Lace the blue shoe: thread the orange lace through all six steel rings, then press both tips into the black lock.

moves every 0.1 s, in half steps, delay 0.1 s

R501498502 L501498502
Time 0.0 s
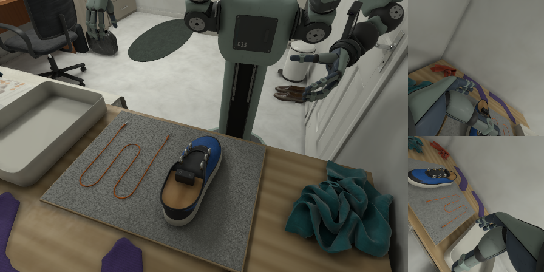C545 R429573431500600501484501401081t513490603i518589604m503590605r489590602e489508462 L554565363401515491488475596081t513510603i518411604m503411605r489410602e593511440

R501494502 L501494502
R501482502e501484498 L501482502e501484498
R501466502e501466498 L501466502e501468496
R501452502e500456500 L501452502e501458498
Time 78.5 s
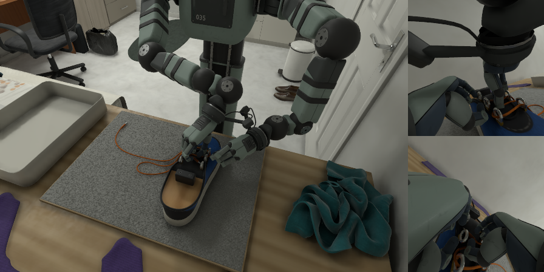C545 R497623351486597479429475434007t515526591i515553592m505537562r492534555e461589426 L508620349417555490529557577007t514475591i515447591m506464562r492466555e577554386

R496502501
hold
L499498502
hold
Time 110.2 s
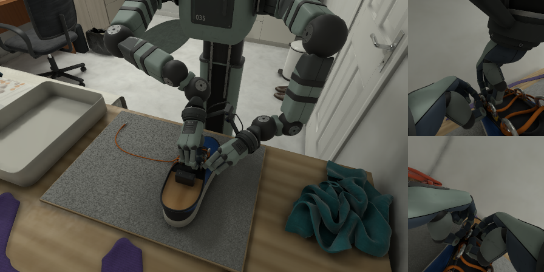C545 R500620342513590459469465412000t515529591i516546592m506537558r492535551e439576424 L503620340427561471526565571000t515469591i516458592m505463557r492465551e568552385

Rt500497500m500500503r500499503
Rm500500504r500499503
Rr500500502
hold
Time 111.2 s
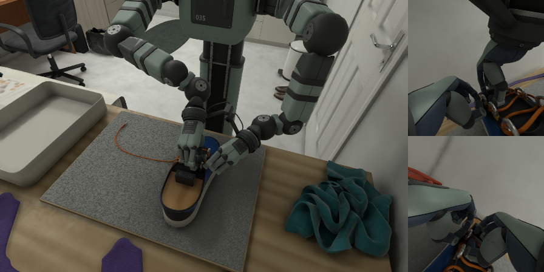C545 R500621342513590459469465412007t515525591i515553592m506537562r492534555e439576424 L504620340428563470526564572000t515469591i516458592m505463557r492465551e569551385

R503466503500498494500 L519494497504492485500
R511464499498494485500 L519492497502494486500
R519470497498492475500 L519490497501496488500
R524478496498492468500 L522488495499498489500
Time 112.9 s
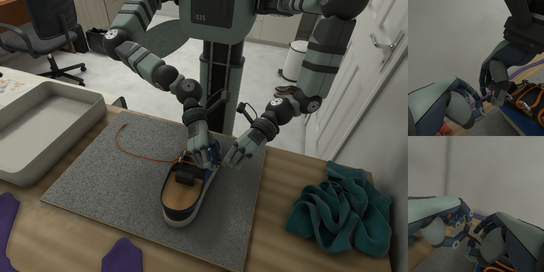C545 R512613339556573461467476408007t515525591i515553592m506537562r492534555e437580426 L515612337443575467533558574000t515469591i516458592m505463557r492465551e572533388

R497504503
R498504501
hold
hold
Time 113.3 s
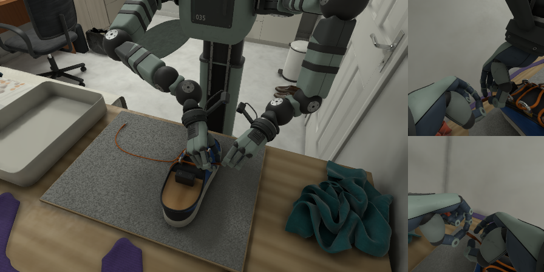C545 R512614339556573461467476408007t515525591i515553592m506537562r492534555e437580426 L515612337443575467533558574000t515469591i516458592m505463557r492465551e572533388

hold
Rt500503500i500496500
Rt500505500i500494500
hold
R499498504i501494500
Rt500502500i501494499
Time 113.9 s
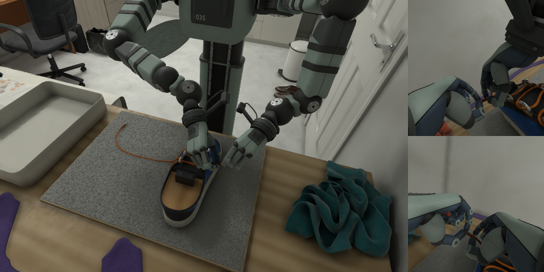C545 R512614339556573461467476408001t515529591i515548592m506537562r492534555e437580426 L515612337443575467533558574000t515469591i516458592m505463557r492465551e572533388

Rt500503500
Rt500500499i500498499
Rt500501498i500498498m500500499r500500499
Rm500500497r500500498
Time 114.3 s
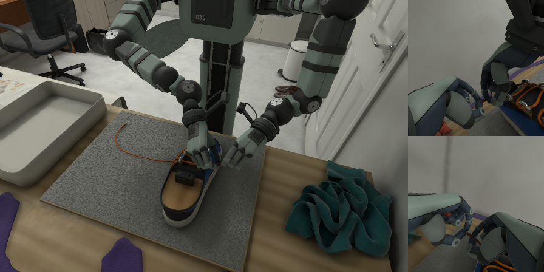C545 R512614339556573461467476408000t515530591i516545592m506537562r492534555e437580426 L515612337443575467533558574000t515469591i516458592m505463557r492465551e572533388

Rt500503498i500497498
Rm500500497r500500498
Rt500503499r500500498
hold
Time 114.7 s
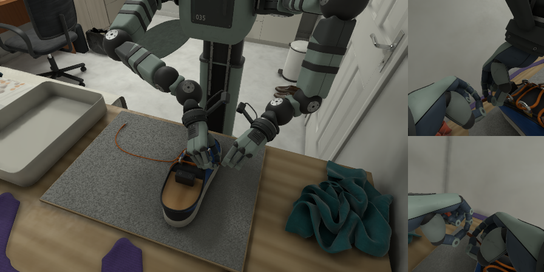C545 R512614339556573461467476408000t515530590i516544591m506537559r492534553e437580426 L515612337443575467533558574000t515469591i516458592m505463557r492465551e572533388

Rr500501498
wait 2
Lt500499499i500501499
Lt501500500i500501500
Lt500501500i500499500
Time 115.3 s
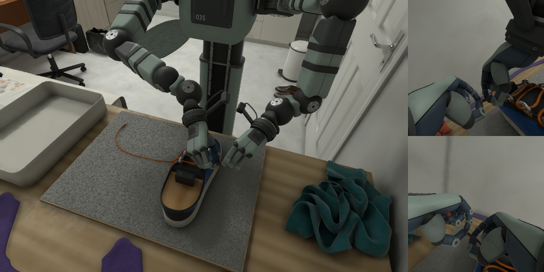C545 R512614339556573461467476408000t515530590i516544592m506537558r492535551e437580426 L515612337443575467533558574000t515469590i516458592m505463557r492465551e572533388

Lt500501500
Lt500502500i500498500
Li500498500
Lt500505500i500494500
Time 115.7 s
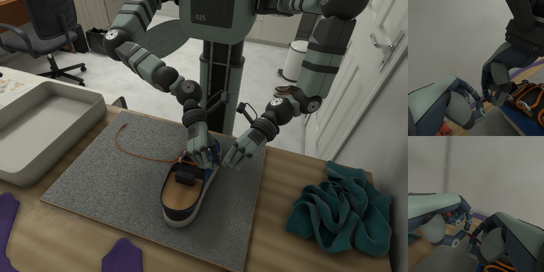C545 R512614339556573461467476408000t515530590i516544592m506537558r492535551e437580426 L515612337443575467533558574000t515470591i516457592m505463557r492465551e572533388

Lt500507500i499490500m500500503r500501502
Lt499506500m500500504r500501503
Lt500502500m500500504r500501504
Lm500500503
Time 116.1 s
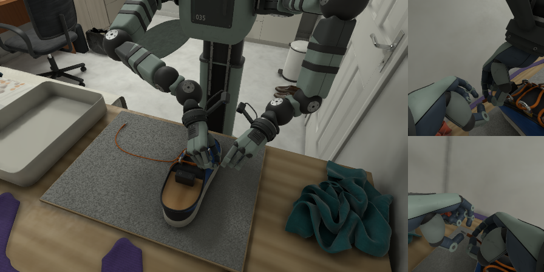C545 R512614339556573461467476408000t514530590i516544591m506537558r492535551e437580426 L515612337443575467533558574008t515477591i516448592m505464559r492466552e572533388

Lt500498500i499500500
L501498502t500498500r500500501
L504498501
R495490503495496505500 L508498500
R491478504486488513500 L513498499
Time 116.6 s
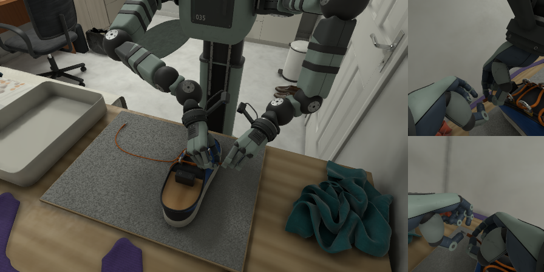C545 R512614339556573461467476408000t514530590i516544591m506537558r492535551e437580426 L515612337443575467533558574008t515475591i515446592m505464562r492466555e573533388

R484466506478478521500 L513498497
R478454507472472530500 L511498497501498498500
R473448508466468535500e462462504 L509500496499496496500
R475446508466466535500 L506500493499494496500
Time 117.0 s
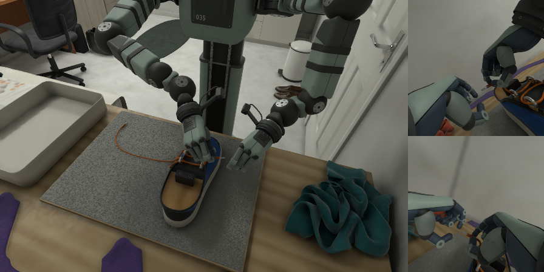C545 R509608339550575457486459410000t514530590i516544591m506537558r492535551e431574426 L518612335443575467533558575007t515475591i515446592m505464562r492466555e574533388

R475450508466466535500 L502500492500494494500
R475448508464466534500 L498500491500494494500
R478454507464468534500 L498502493500492494500
R478460505466468535500 L495500495500492494500
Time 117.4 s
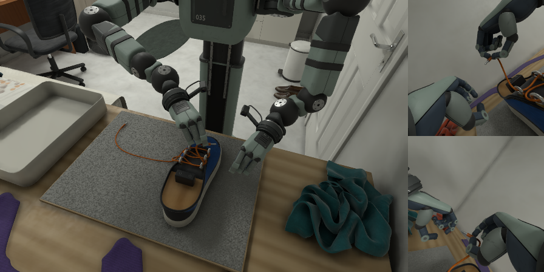C545 R503597340543575449521437425000t514530590i516544591m506537558r492535551e423565428 L519613333448578464532557576007t515475591i515446592m505464562r492466555e573532388

R483474502466466535500e489476503 L496500493498492493500
R488490499466466535500e498490499 L496500493498492493500
R493504496466468535500 L496502493500492494500
R493512494466468535500 L496502493500492494500
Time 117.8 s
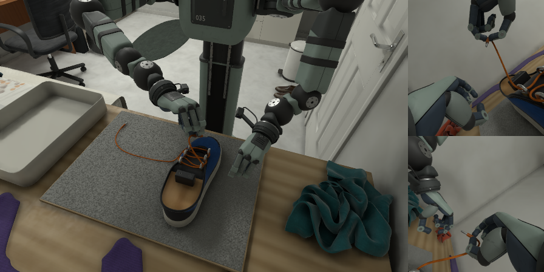C545 R500592339537570440554431452000t514530590i516544591m506537558r492535551e419559429 L519613331454580460530556577007t515475591i515446592m505464562r492466555e570530389

R496516493466466535500 L498502493500492494500
R496514493464466534500 L498502493500492494500
R496516493464466534500 L496502493499492496500
R495516495466468535500 L496500493500492494500
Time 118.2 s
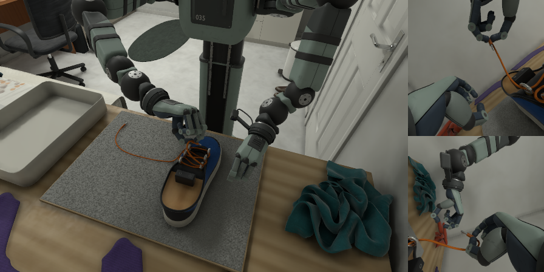C545 R499594337536564432576438482000t514530590i516544591m506537558r492535551e422557427 L518614329459581458528555579007t515475591i515446592m505464562r492466555e568528389

R496516493466468535500 L495502495500492494500
R496516493466468535500 L493504496500494494500
R496516493466468535500 L488506497499496496500
R494516492466466537500 L487504501499496498500
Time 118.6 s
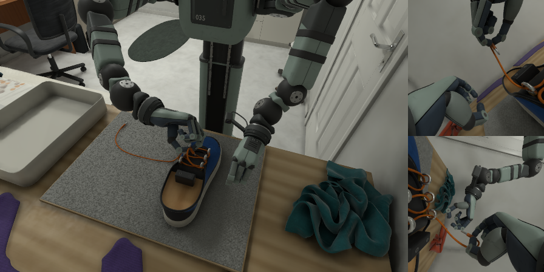C545 R498598335539554426590459517000t514530590i516544591m506537558r492535551e429556424 L518615327465583456526554580007t515475591i515446592m505464562r492466555e566528389

R495520495469470533500 L486504505
R497526495473476526500 L488506507
R497530497483484518500 L488506507
R498532501492492508500 L490504506
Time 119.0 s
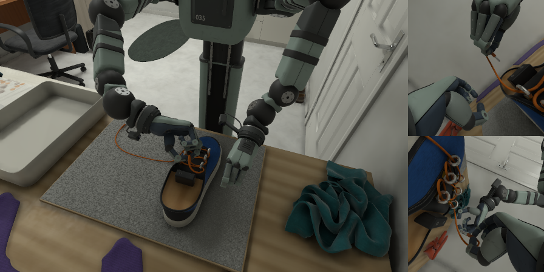C545 R497603332545545423588492547000t514530590i516544591m506537558r492535551e437557421 L515617327468583455525554580007t515475591i515446592m505464562r492466555e564529388

R499526504 L493500504
R498514506
R501502504 L497498503
R501500504
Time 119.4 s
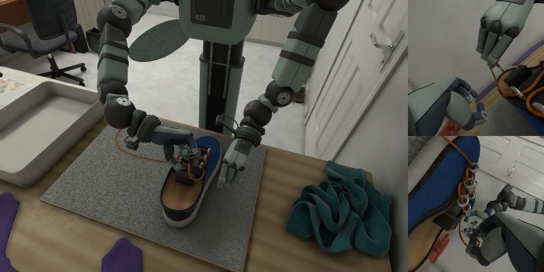C545 R497609332546543423587497550000t514530590i516544591m506537558r492535551e440562420 L513618327468583455525554581007t515475591i515446592m505464562r492466555e563530388

hold
hold
hold
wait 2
R500496506
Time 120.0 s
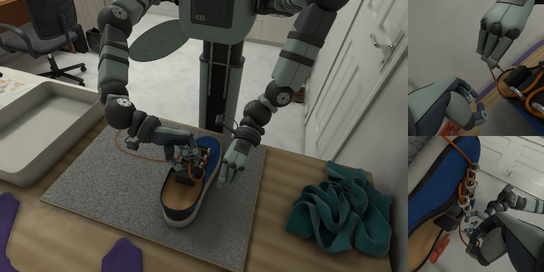C545 R497609332546543423587497550000t514530590i516544591m506537558r492535551e440562420 L513618327468583455525554581007t515475591i515446592m505464562r492466555e563530388

hold
hold
hold
R502502509
R503508511
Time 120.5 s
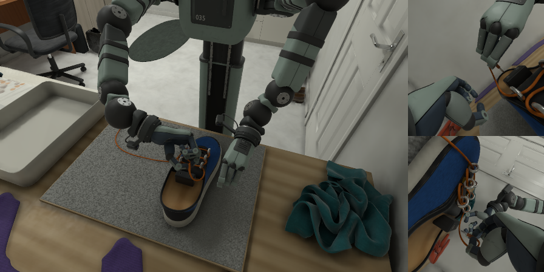C545 R497609332546543423587497550000t514530590i516544591m506537558r492535551e440562420 L513618327468583455525554581007t515475591i515446592m505464562r492466555e563530388

R502508509
R500506506
R501504504
R501504504
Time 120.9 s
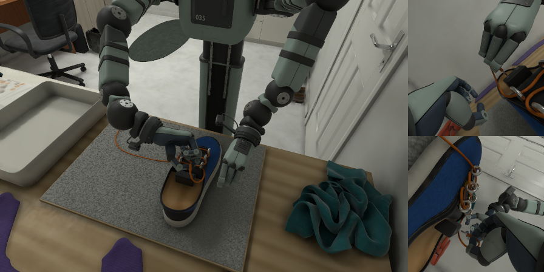C545 R497611333546543423587497550000t514530590i516544591m506537558r492535551e439562420 L513618327468583455525554581007t515475591i515446592m505464562r492466555e563530388

R499504504
R499504504t501503499i500498500m500500499
hold
hold
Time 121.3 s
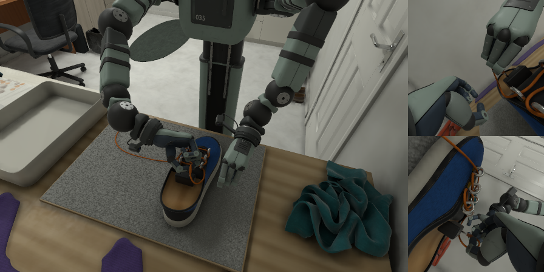C545 R498612333546543423587497550000t515530590i516544592m506537558r492535551e440564420 L513618327468583455525554581007t515475591i515446592m505464562r492466555e563530388

hold
R499498502t501505497i501495497
R498498499t503514492i503487491
Rt504522484i505480482
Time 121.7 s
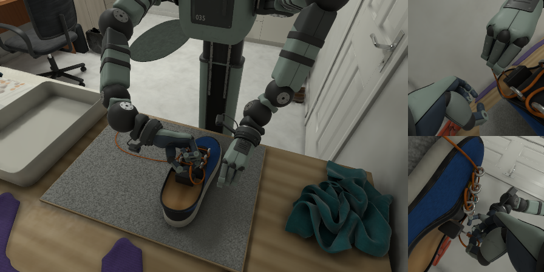C545 R497612333546543423587497550000t515530590i516544592m506537557r492535551e440564420 L513618327468583455525554581007t515475591i515446592m505464562r492466555e563530388

R499500504t505527479i506477477m500500498r500501498
R498504506t504525481i506478479
R498510506t504522485i505480483m500500497
R499516504t503518487i504482485r500501498
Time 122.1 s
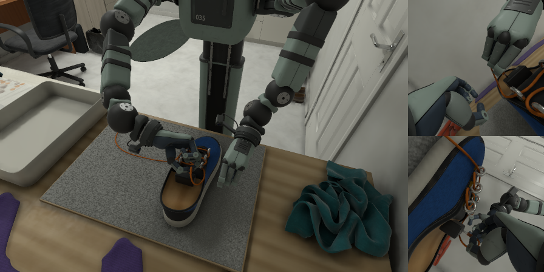C545 R497612332546543422587497550000t515532590i516544593m506537555r492536549e441565420 L513617327468583455525554580007t515475591i515446592m505464562r492466555e563530388

R499520504t504521485i505480482m500500498 L499500502
R500522506t505523482i506478479m500501498
R500524506t506525480i506476477
R501528504t508526478i507476475
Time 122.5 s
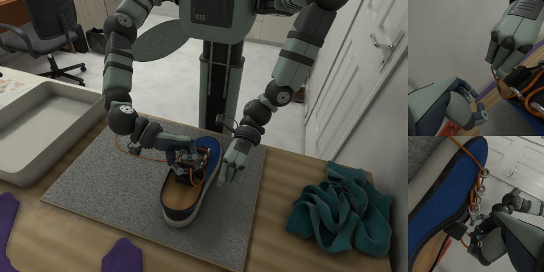C545 R497614332546542422587497550000t512532590i516544592m506537553r492537547e442567420 L513617327468583455525554580007t515475591i515446592m505464562r492466555e563530388

R501530504
Rt508525479
hold
R498514506
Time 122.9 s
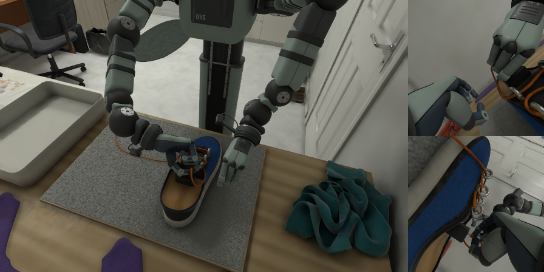C545 R497615332546542422587497550000t510533590i516544592m506538552r492537547e444569420 L513617328468583455525554580007t515475591i515446592m505464562r492466555e563530388

R498502506
R498500506
hold
hold
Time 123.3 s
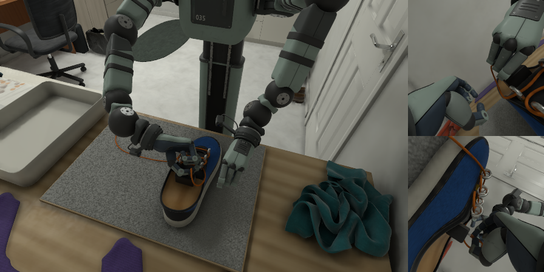C545 R497615332546543423587496550000t510533590i516544592m506538552r492537547e443568420 L513618327468583455525554581007t515475591i515446592m505464562r492466555e563530388

hold
hold
hold
hold
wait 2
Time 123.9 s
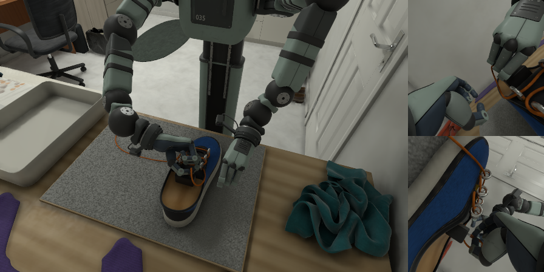C545 R497615333546543423587496550000t510533590i516544592m506538552r492537547e442568420 L513618327468583455525554581007t515475591i515446592m505464562r492466555e563530388

Rt505515490i504484488
Rt500502499i500498499
Rt500499500i500501500
hold
Rt501499500i500501500
Rt501499500i500501500
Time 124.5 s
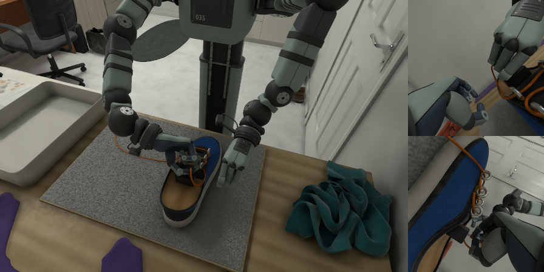C545 R497615333546543423587497550000t509531590i516545592m506538552r492537547e442568420 L513618327468583455525554580007t515475591i515446592m505464562r492466555e563530388

Rt500495500i499504500
Rt503491501i499510499m500499504r500498503
Rt504491500i499508499m500499505r500499504
Rt504497501i499505500m499500506r500499504
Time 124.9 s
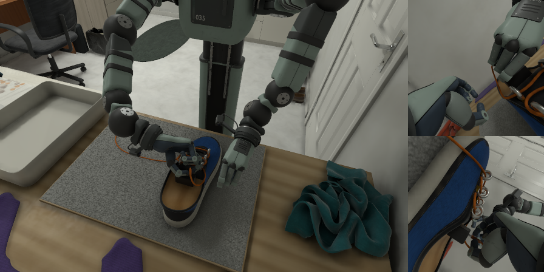C545 R497616333546543423587497550004t510527590i515549592m506537553r492536548e442568420 L513618327468583455525554581007t515475591i515446592m505464562r492466555e563530388

Rt503502500i500501500m499500505r500499505
Rm499500505
Ri500499500r500499503
Rt500501500m500500502
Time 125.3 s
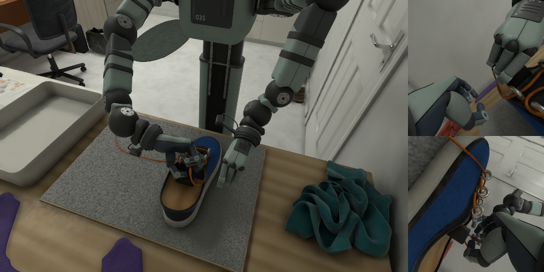C545 R497616333546543423587497550008t514525590i515554592m505537560r492534554e442568420 L513618327468583455525554581007t515475591i515446592m505464562r492466555e563530388

R501496504502500499500r500500501
R501494504503500495500
R501492504505500489500m500500501
R499488504508500486500
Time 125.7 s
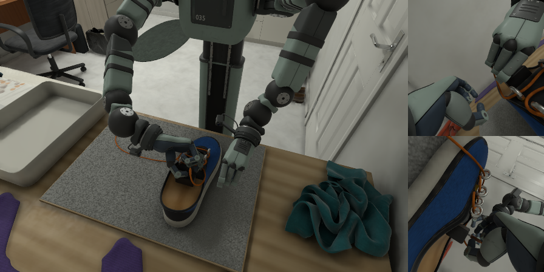C545 R497615332547544423587494550007t515526590i515554592m505537562r492534555e443568420 L513618327468583455525554581007t515475591i515446592m505464562r492466555e563530388

R497486505511500482500e514524504
R497488505511500480500
R497490505508500484500
R500492506504500491500
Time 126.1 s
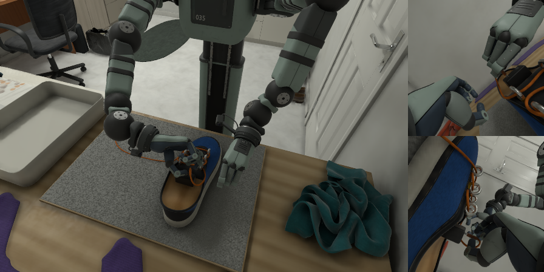C545 R497613332552543427585480549007t515526590i515554592m505536562r492534555e445573421 L513618327468583455525554581007t515475591i515446592m505464562r492466555e563530388

R500492506502500494500
R500494508501500498500
hold
hold
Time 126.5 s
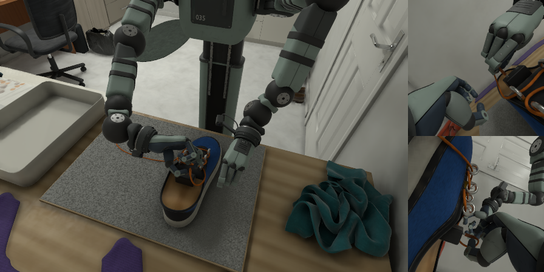C545 R497612332555542428584474548007t515526590i515554592m505536562r492534555e447575421 L513618327468583455525554581007t515475591i515446592m505464562r492466555e563530388

hold
hold
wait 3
R500494508t500502500i500497500
Rt500504500i501495500
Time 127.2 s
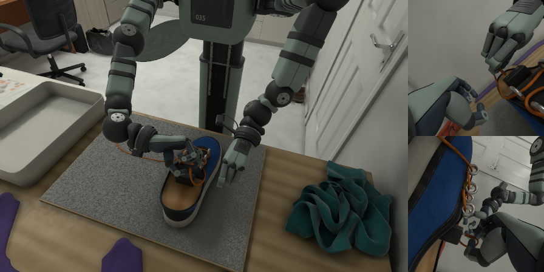C545 R497612332554542428584475548007t515526590i515554592m505536562r492534555e446574421 L513618327468583455525554581007t515475591i515446592m505464562r492466555e563530388

R500494506i501495500
Ri501495500
Rt500502500i500495500
Rt500497500i500495500
